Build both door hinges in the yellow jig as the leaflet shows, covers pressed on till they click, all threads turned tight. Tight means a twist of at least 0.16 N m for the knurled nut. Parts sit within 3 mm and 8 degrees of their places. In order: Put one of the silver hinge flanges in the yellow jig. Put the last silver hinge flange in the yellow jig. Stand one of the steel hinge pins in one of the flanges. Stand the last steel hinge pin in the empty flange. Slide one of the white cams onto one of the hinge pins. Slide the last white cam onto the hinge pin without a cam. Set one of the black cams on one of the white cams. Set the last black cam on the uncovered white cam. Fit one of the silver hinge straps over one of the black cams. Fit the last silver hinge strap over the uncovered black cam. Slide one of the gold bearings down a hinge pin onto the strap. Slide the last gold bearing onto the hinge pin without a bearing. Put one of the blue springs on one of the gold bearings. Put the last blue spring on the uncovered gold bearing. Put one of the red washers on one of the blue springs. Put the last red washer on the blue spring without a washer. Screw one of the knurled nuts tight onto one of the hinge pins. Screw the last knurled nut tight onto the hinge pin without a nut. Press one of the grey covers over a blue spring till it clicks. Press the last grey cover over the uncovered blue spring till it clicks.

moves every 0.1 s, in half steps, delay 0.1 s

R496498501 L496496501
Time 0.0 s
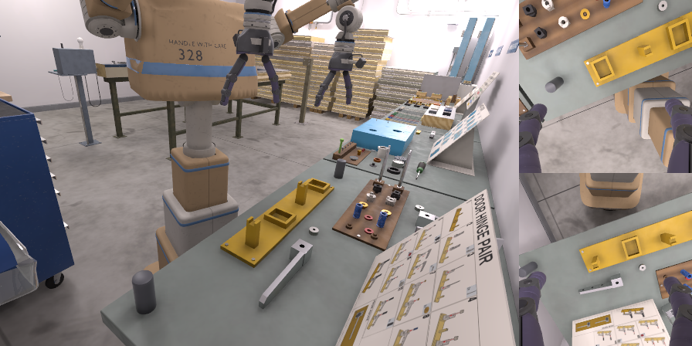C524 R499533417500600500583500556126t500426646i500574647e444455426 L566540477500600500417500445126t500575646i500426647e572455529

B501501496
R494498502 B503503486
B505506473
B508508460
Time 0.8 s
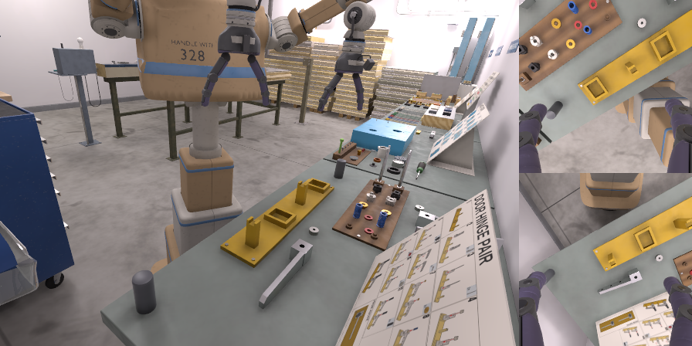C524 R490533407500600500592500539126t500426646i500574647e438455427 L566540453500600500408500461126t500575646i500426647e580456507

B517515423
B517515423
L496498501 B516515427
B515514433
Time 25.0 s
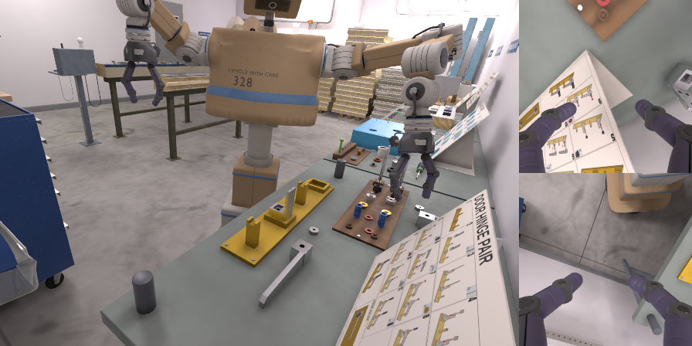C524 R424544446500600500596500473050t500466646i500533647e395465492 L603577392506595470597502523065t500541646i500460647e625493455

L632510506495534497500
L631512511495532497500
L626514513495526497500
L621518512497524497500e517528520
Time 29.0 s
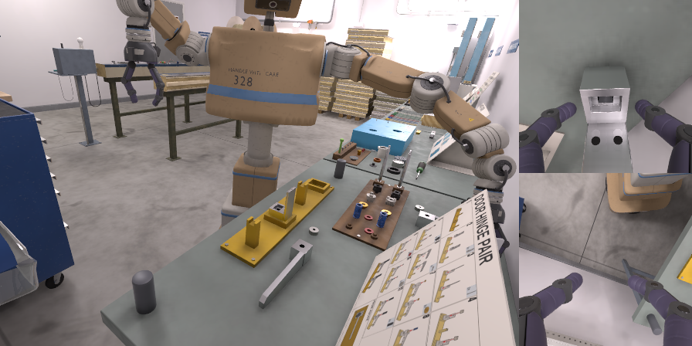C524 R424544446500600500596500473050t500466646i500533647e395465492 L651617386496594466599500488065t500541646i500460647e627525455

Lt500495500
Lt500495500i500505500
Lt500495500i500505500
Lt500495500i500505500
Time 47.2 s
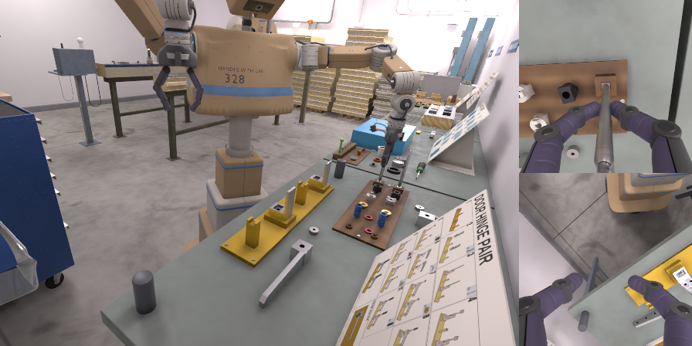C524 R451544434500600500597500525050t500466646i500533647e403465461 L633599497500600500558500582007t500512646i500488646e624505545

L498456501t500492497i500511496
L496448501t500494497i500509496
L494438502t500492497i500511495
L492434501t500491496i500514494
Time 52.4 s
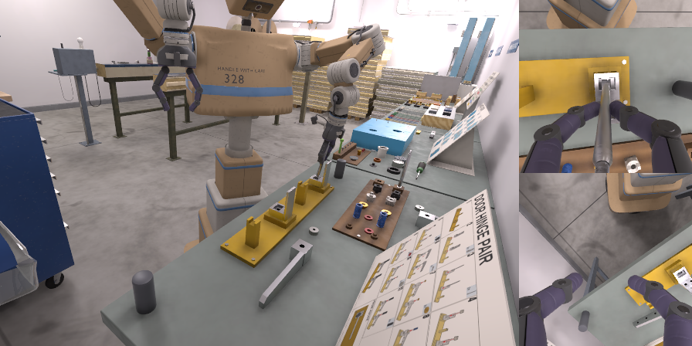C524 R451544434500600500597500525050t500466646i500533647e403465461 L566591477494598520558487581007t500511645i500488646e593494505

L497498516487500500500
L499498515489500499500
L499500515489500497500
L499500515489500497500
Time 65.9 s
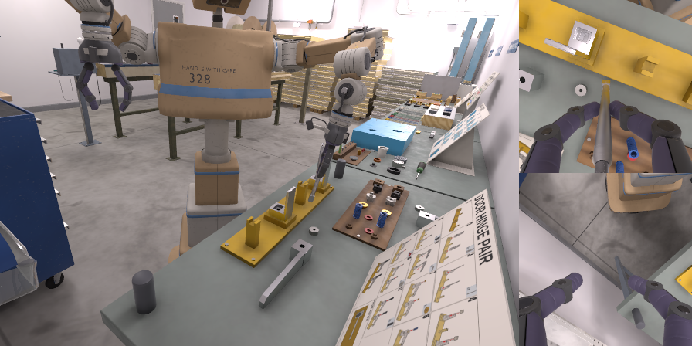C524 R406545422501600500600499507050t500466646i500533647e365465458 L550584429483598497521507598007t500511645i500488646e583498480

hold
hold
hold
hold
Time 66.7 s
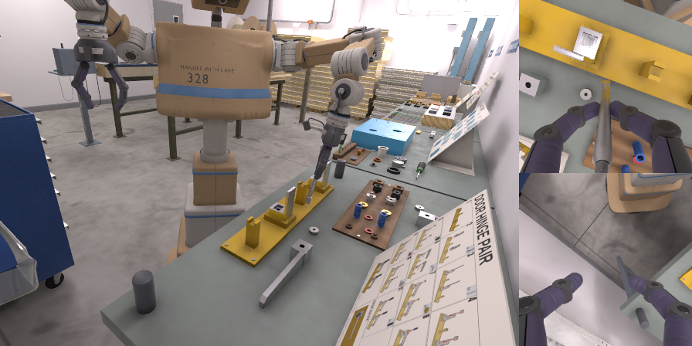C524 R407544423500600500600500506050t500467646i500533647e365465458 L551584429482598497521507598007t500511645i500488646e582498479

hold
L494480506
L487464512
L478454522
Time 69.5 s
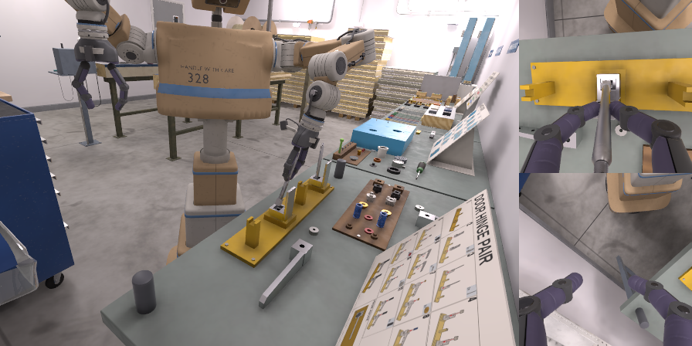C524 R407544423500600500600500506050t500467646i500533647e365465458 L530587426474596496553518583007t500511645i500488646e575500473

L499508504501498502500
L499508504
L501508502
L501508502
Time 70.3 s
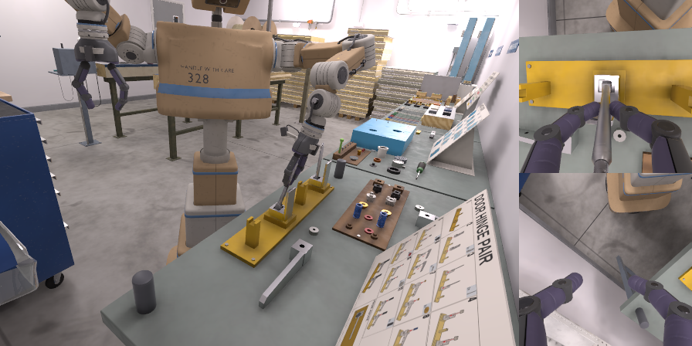C524 R407544423500600500600500506050t500467646i500533647e365465458 L530591426473596495552519583007t500511645i500488646e576503473

L508496504499500498500
L499496503502500493500
L490496501503500489500
L485498500502500487500
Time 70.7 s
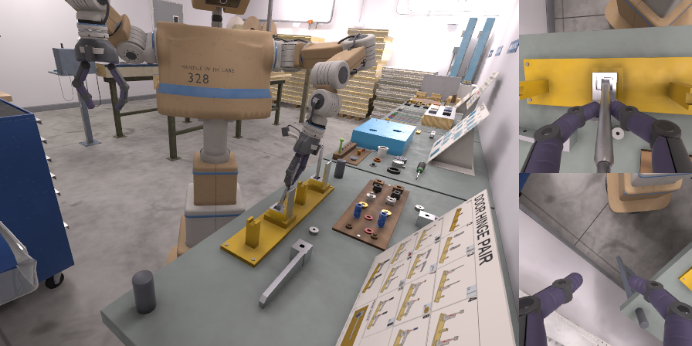C524 R407544423500600500600500506050t500467646i500533647e365465458 L531591426475597496552517583007t500511645i500488646e575502473

L485498500502500487500
L488498502502498487500
L487498500502500487500
L487500500502500487500
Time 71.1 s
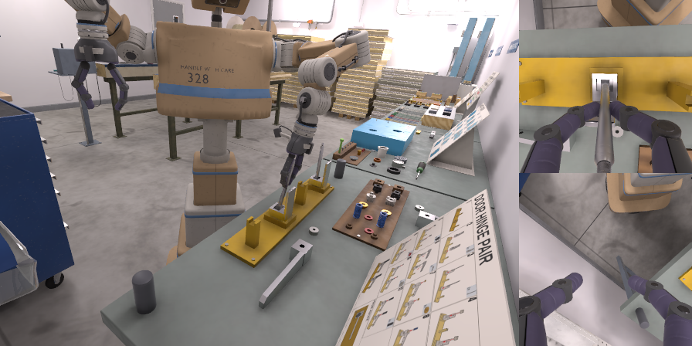C524 R407544423500600500600500506050t500467646i500533647e365465458 L528591426484599498553511584007t500511645i500488646e569501469

L487500500501500489500
L488500502501500489500
L490502501501500491500
L490504501501500491500
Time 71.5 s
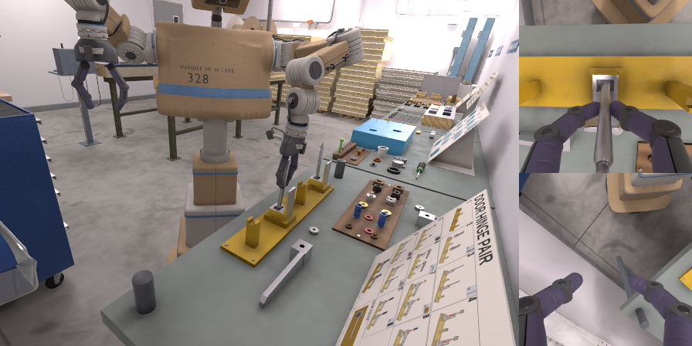C524 R407544423500600500600500506050t500467646i500533647e365465458 L526592425492600499554505584007t500511645i500488646e562501465

L494506502
L499508503
L501508504
L501508504
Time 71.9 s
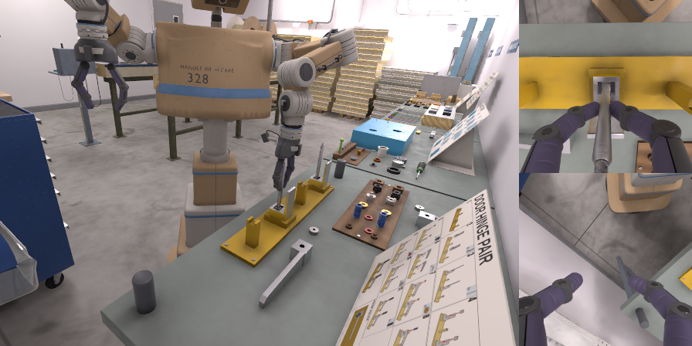C524 R407544423500600500600500506050t500467646i500533647e365465458 L525594425496600500554502584007t500511645i500488646e559501464

L501508504
L501504502
hold
hold
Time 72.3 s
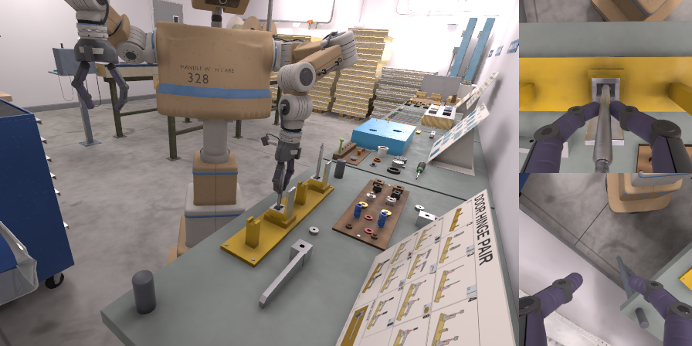C524 R407544423500600500600500506050t500467646i500533647e365465458 L525596425496600499554503584007t500511645i500488646e559503463

hold
L499498504t500494498i500509497
Lt500499500i500501500
Lt500502500i500498500
Lt500504500i500496500
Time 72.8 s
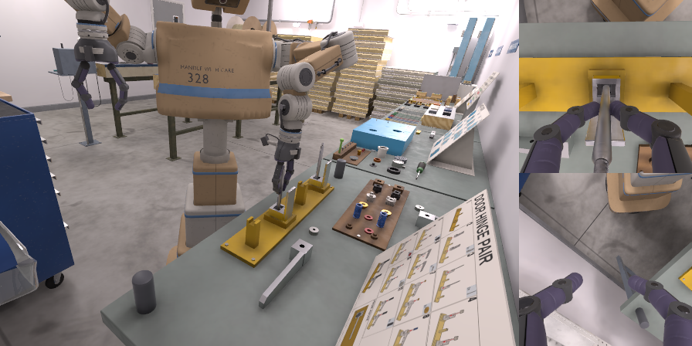C524 R407544423500600500600500506050t500467646i500533647e365465458 L525596425496600499554503584009t500512646i500487647e558503463

Lt500510500i500491500
Lt500516500i500484500
Lt500513500i500487500
Li500492500
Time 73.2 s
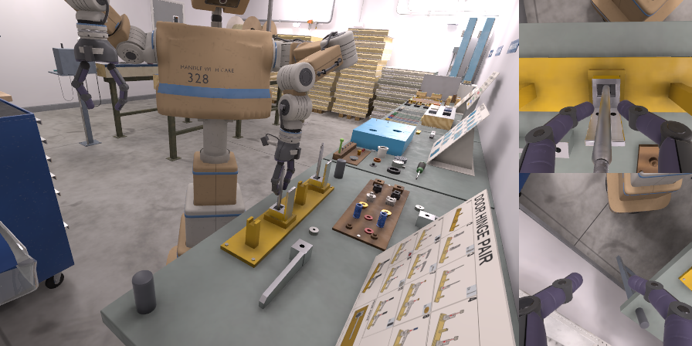C524 R407544423500600500600500506050t500467646i500533647e365465458 L525596425496600499554503584031t500524646i500477647e558503463

hold
hold
L495494506
L485490513e489490497
L478480517
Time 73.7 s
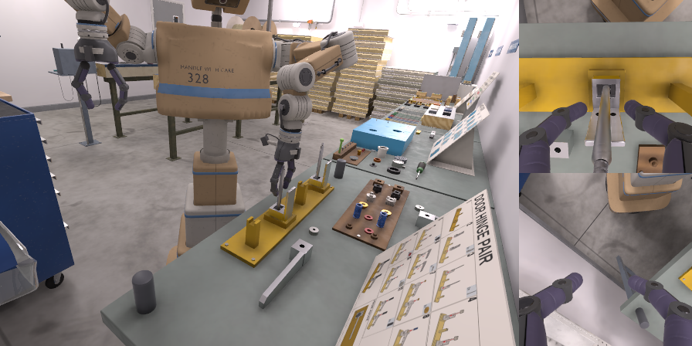C524 R407544423500600500600500506050t500467646i500533647e365465458 L524596425496600499554503584041t500529646i500472647e558503463

L480466517
L487448512
L495428506
L501414504
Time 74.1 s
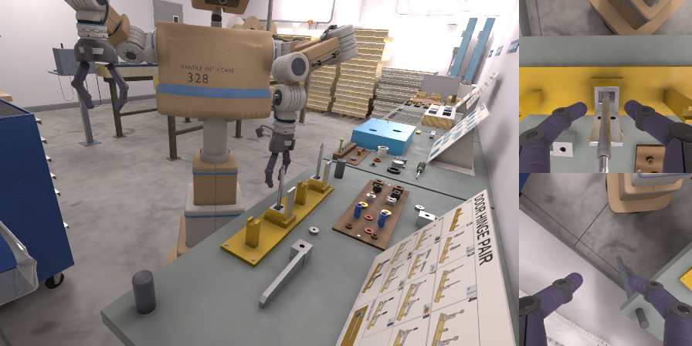C524 R407544423500600500600500506050t500467646i500533647e365465458 L520590428496600499554503584041t500529646i500472647e558498464

L505410503e495440516
L516414503500502500500e495432523
L528428504500508500500
L543446503498514501500
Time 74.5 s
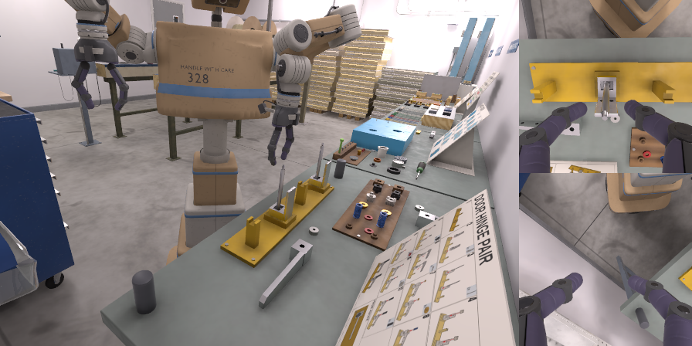C524 R407545423500600500600500506050t500467646i500533647e365465458 L522570428496600499555503583041t500529646i500472647e559483470

L555466501497518503500
L570486503495520504500
L585502502492526502500
L598518505490532501500
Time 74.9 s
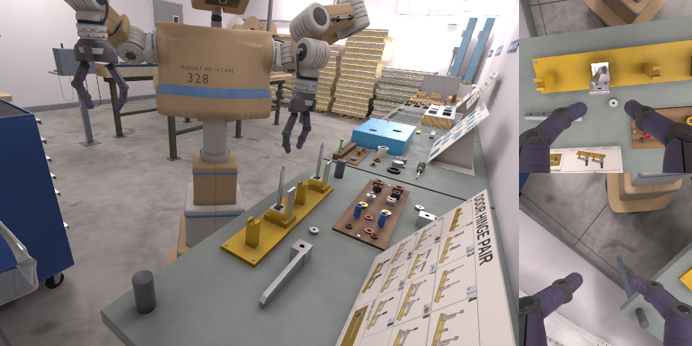C524 R407544423500600500600500506050t500467646i500533647e365465458 L535564428493600496566507575041t500529646i500472647e570481476

L611534507488540502500
L621544510486548502500
L621548516484552501500
L619548525481554500500e574554562
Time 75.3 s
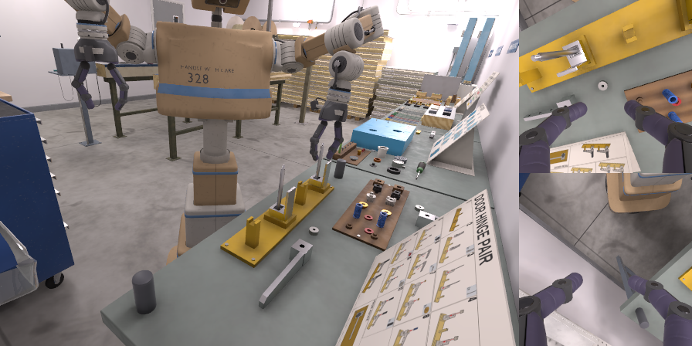C524 R407544423500600500600500506050t500467646i500533647e365465458 L555571428490599491583513555041t500529646i500472647e581485484

L615548533480556498500e569564566
L617550538478558497500e560562571
L613550544477556495500e548554573
L608548550477554495500e540548573
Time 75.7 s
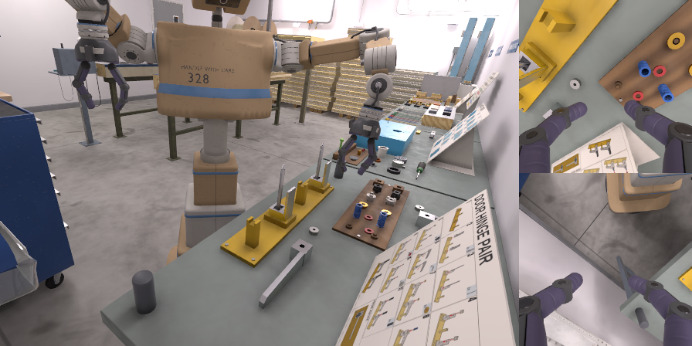C524 R407544423500600500600500506050t500467646i500533647e365465458 L580582434485597482597518516041t500529646i500472647e596497498

L608548556477554493500e530546568
L608548562477554493500e521542558
L603548568478550490500e519540553
L597544568480544490500
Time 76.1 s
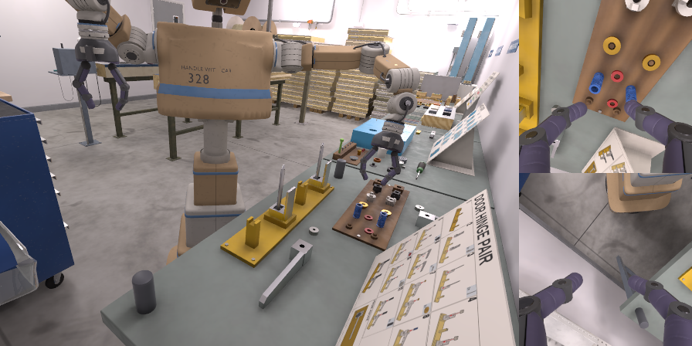C524 R407544423500600500600500506050t500467646i500533647e365465458 L603593445479594474596514475041t500529646i500472647e603507513

L590542566481538492500
L581538562485532492500
L566530555487522493500
L551524542492514494500
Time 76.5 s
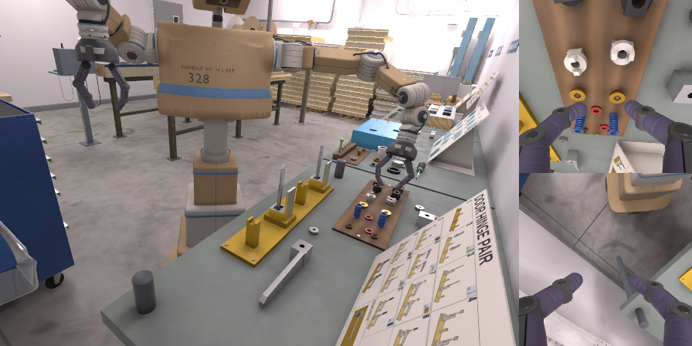C524 R408544423500600500600500506050t500467646i500533647e365465458 L622602458476591468585504448041t500529646i500472647e605513519

L535516531494508495500e497526490
L521508521e497520490
hold
L501498502
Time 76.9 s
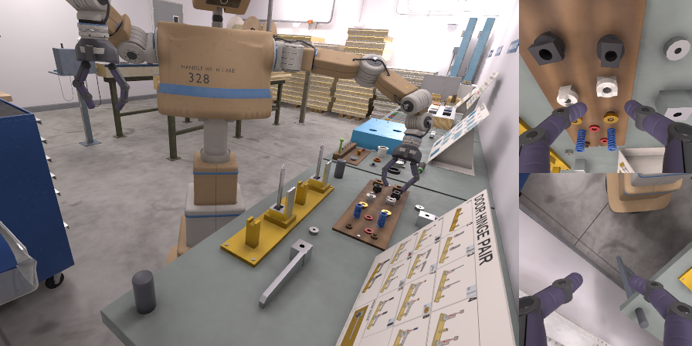C524 R408544423500600500600500506050t500467646i500533647e365465458 L631607465475591465581500442041t500529646i500472647e604517518

hold
hold
L493506498
L489516493
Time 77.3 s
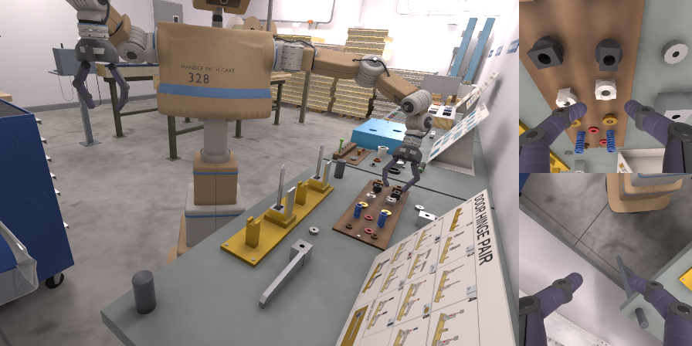C524 R407544423500600500600500506050t500467646i500533647e365465458 L632607465476591465581500442041t500529646i500472647e604517518

L488524489500498500500
L488526489
L490524488
L491520490
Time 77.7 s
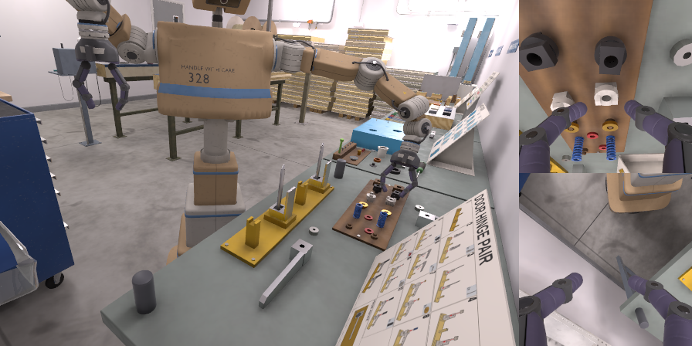C524 R408544423500600500600500506050t500467646i500533647e365465458 L630612462476591465582500443041t500529646i500472647e604520516

L492514494
L493508498
L496502499
hold
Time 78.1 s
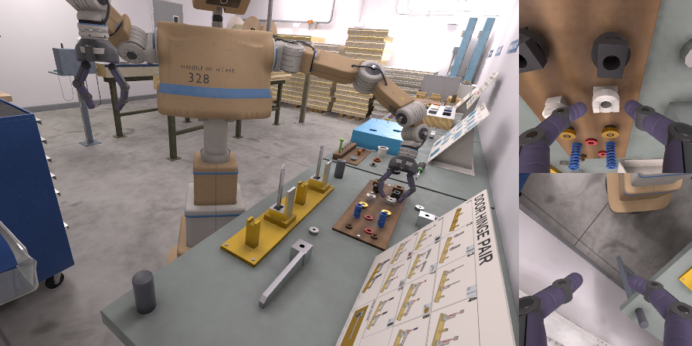C524 R408544423500600500600500506050t500467646i500533647e365465458 L629616461476591465582500443041t500529646i500472647e603523514

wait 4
L496496501
hold
L496494501
hold
hold
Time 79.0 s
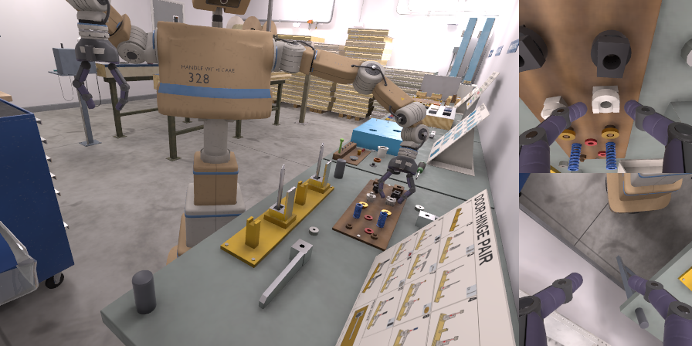C524 R408544423500600500600500506050t500467646i500533647e365465458 L629616460476591465582500443041t500529646i500472647e603523514

Lt500495500i500506500
Lt500499500i500502500
Lt500494499i500510498
Lt500496500i500505500
hold
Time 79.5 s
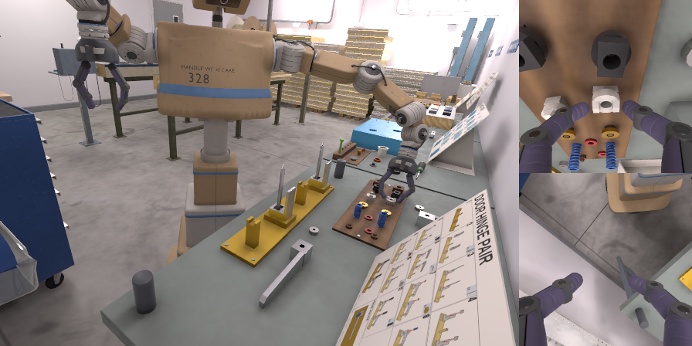C524 R408544423500600500600500506050t500467646i500533647e365465458 L629616460476591465582500443034t500526646i500476646e603523514

Lt500497501i500503501
Lt500499500i500503499
Lt500495498i500509497
L496496501t500493497i500512495
L496484501t500492497
L496468501t500491497i500512496
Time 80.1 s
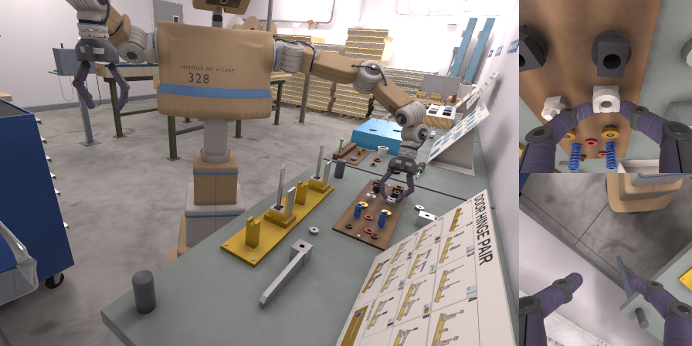C524 R408544423500600500600500506050t500467646i500533647e365465458 L629616460476591465582500443025t500522645i500481646e603523514

L496450501t500494499i500509498
L496438499500500500500
L485434492503496501500t500493498i500510497
L471436482504490501500t500491497i500513496
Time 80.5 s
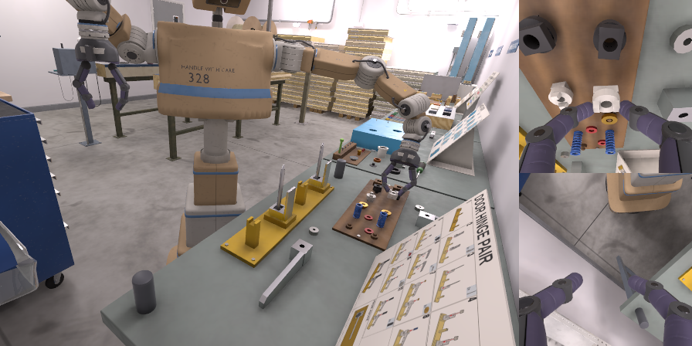C524 R408544423500600500600500506050t500467646i500533647e365465458 L628608460476591465582500443025t500522646i500481646e604517517

L451440465506482500500t500489497i500515495
L436444451508474499500t500491497i500513495
L417448436510466499500t500493498i500510497
L406454429510458499500t500492497i500512496
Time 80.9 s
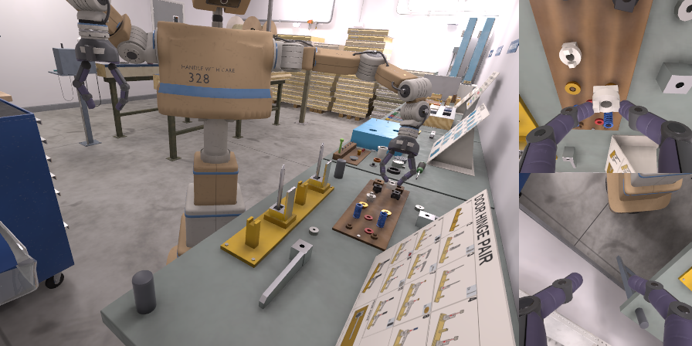C524 R408544423500600500600500506050t500467646i500533647e365465458 L620596453481592466589501454024t500521646i500481646e605512521

Re503502497 L402458428508452498500t500490497i500515495e492480454
L400460435508450498500t500489496i500517494
L396462445508448498500t500487495i500519492
L390462451506444498500t500486494i500521491
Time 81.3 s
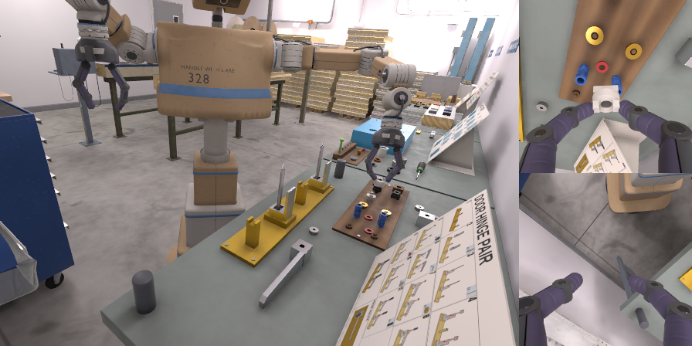C524 R407544423500600500600500506050t500467646i500533647e365465457 L600587438494594468599501485024t500521646i500481646e603508514

L383462455503440497500
L377460462501438497500t500486495e438452390
L370458468497436497500e415430384
L369458477496438495500e389412388
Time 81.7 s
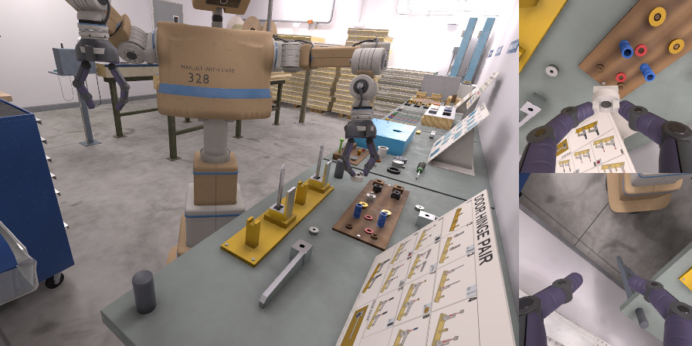C524 R408544423500600500600500506050t500467646i500533647e365465458 L577580429509595471596499527023t500521645i500481646e595502495

L369460485494440494500e362408397
L373460490492444494500e347416416
L379462495492452494500e345430440
L384466499492458496500e349444460
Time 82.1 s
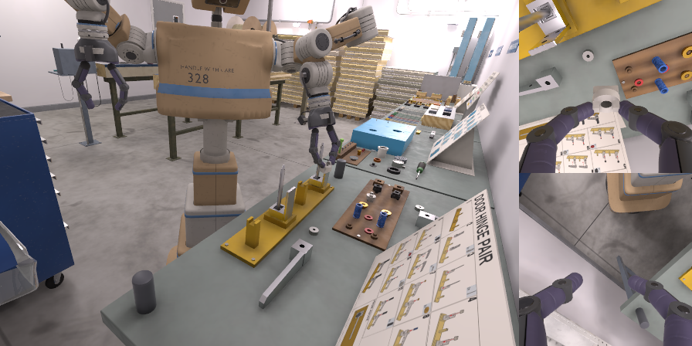C524 R407544423500600500600500506050t500467646i500533647e365465458 L551572424525593473577498564023t500521645i500482646e569484474

L400472502493468498500e373464477
L422476504493478498500e399476492
L442482504496488499500e428486498
L461486502t500488496i500518493
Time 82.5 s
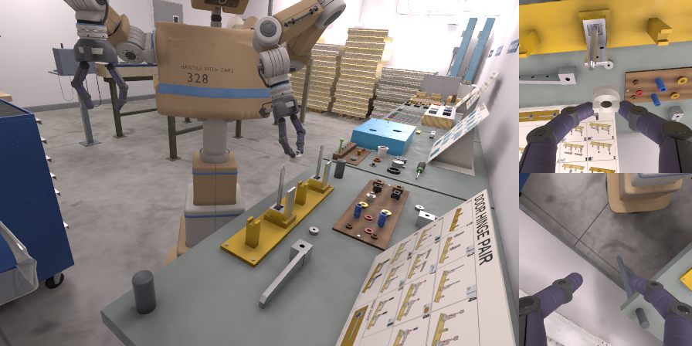C524 R407545423500600500600500506050t500467646i500533647e365465458 L530566424534591476559499581023t500521645i500482646e542474469

L480492502t500493498i500511496
Lt500495498i500509497
hold
Lt500494498i500509497
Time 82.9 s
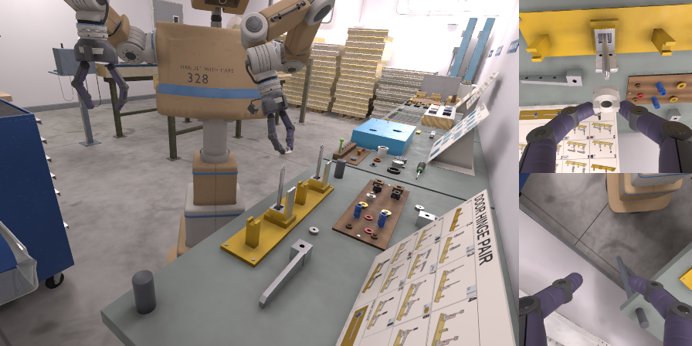C524 R407544423500600500600500506050t500467646i500533647e365465458 L524565424534591476557500582024t500522646i500481646e536473469

L501498504500498500500
hold
L501502504
L502510506498500501500
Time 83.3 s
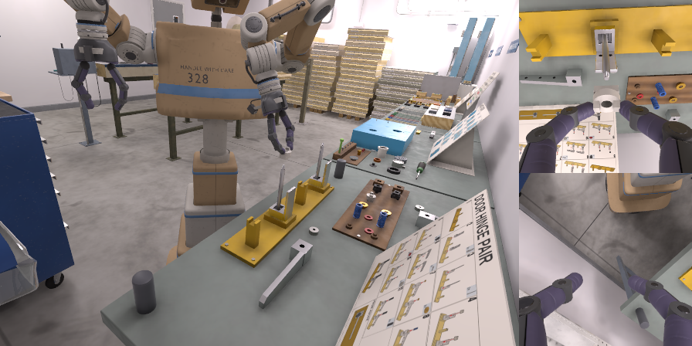C524 R407545423500600500600500506050t500467646i500533647e365465458 L524565424535591476557500582024t500522645i500481646e536473469

L502514506497500503500
L501516504
L501518504
L501520504
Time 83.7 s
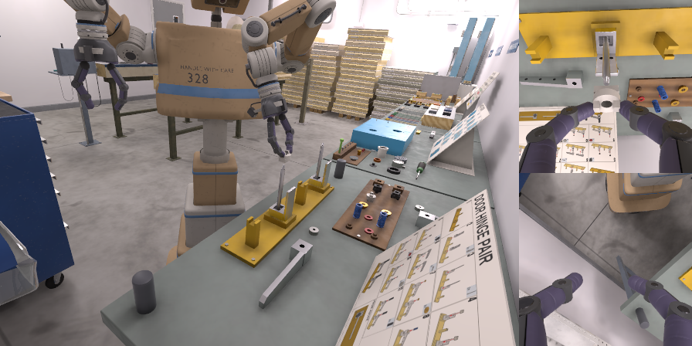C524 R407544423500600500600500506050t500467646i500533647e365465458 L524568425534591475557502582024t500522645i500481646e537475468

L501520504
L503520503
L503522503
L501524504
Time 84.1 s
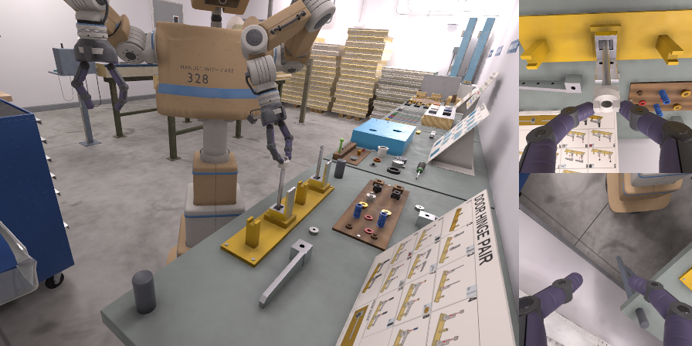C524 R407545423500600500600500506050t500467646i500533647e365465458 L524573425534591475557502582024t500522645i500481646e537479466

L501532504
L501540504
L501550504
L501560504e486542483
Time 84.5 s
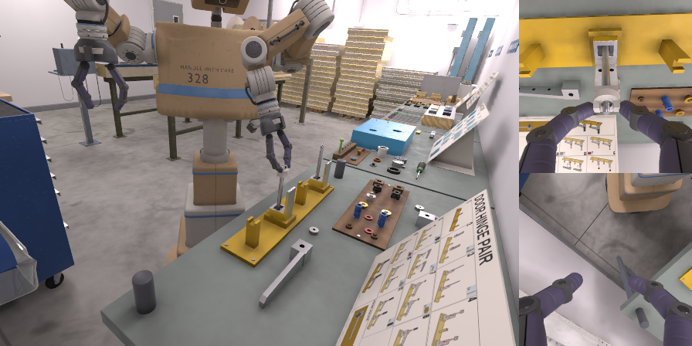C524 R407544423500600500600500506050t500467646i500533647e365465458 L524580425534591475557502582024t500522645i500481646e536483464

L503566503
L501566502498500501500t500492498i500511496e492560482
L501560504t500490497i500513495e501564483
L501552504t500489496i500516494e500556487
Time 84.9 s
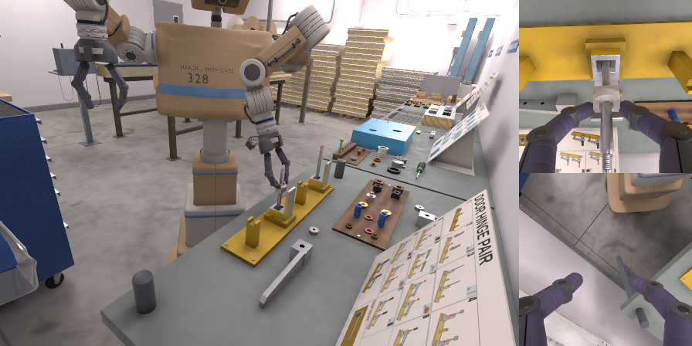C524 R407544423500600500600500506050t500467646i500533647e365465458 L524593425534591475556501583024t500522645i500481646e534493461

L503540503t500488496i500518493e499544492
L501530504t500489496i500515494e503534495
L501518504t500494498i500509497
hold
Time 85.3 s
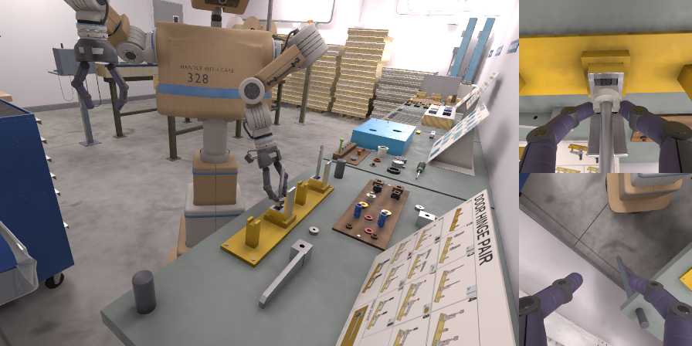C524 R407545423500600500600500506050t500467646i500533647e365465458 L524603425534591475556502583023t500521645i500481646e535502459

hold
hold
hold
L503498503
L505500503
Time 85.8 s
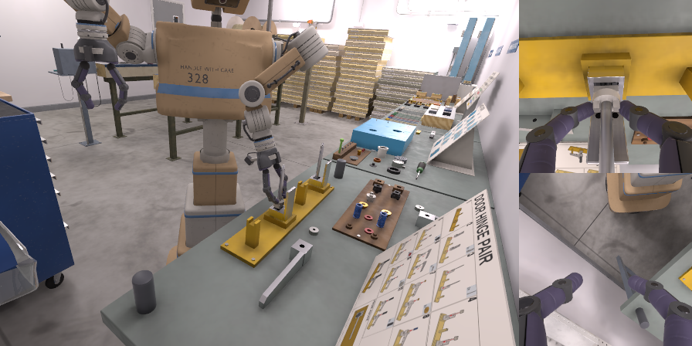C524 R407544423500600500600500506050t500467646i500533647e365465458 L524604425534591475556502583024t500522645i500481646e535503459

L505500503
hold
hold
hold
L501498502501502497500
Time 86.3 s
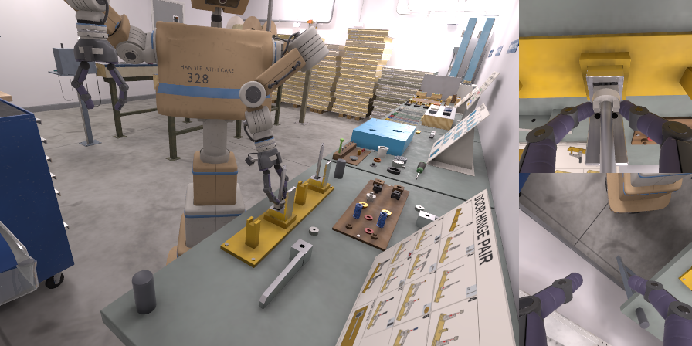C524 R407544423500600500600500506050t500467646i500533647e365465458 L525604425534591475556502583024t500522645i500481646e535503459

L499500503501502496500
L499502503
L501504502499502498500
L501506504
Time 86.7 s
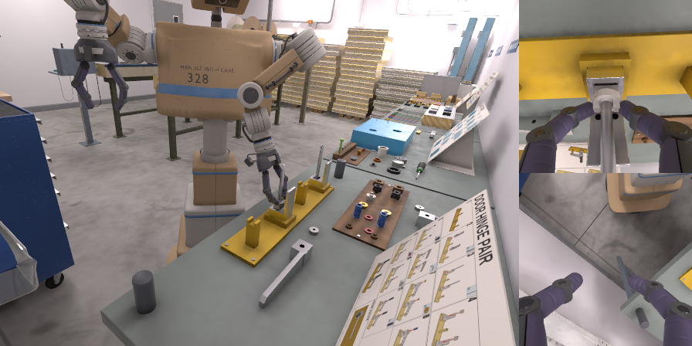C524 R407545423500600500600500506050t500467646i500533647e365465458 L524605425535590475557500582024t500522645i500481646e534504458

L501508504
L501508502
L501506502e504516499
hold
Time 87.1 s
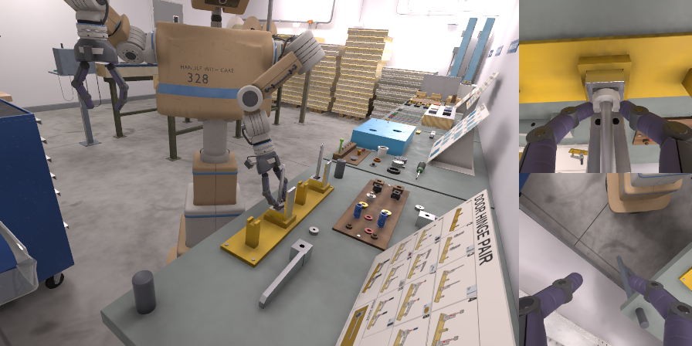C524 R407544423500600500600500506050t500467646i500533647e365465458 L524607425535590475558500582024t500522645i500481646e533506458

hold
hold
Lt500495499i500507498
Lt500498499i500503499
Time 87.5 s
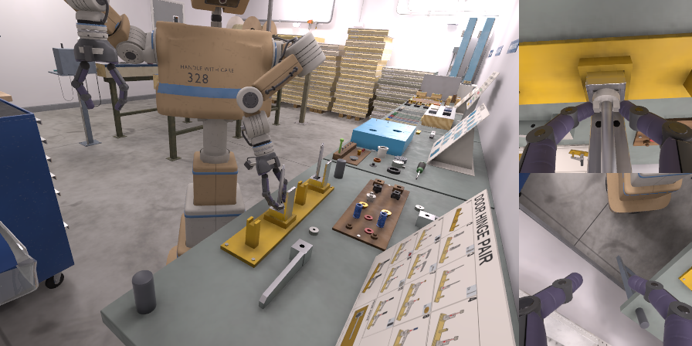C524 R407545423500600500600500506050t500467646i500533647e365465458 L524607425535590475558500582024t500522645i500481646e534507458

Lt500501500i500499500
Lt500503500i500497500
Lt500505500i500495500
Lt500507500i500491500
Lt500504500i500493500
